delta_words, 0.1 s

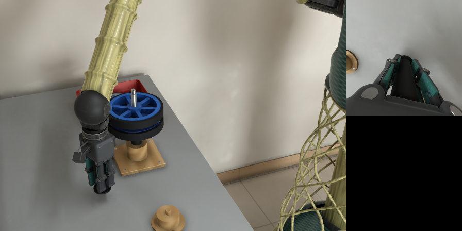R -198 796 905, 0 100 0, -70 1 71, 28. Camera 868, 0 55 84, 100 0 0

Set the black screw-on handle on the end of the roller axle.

R up 22 away 1 ccw 8 close 9
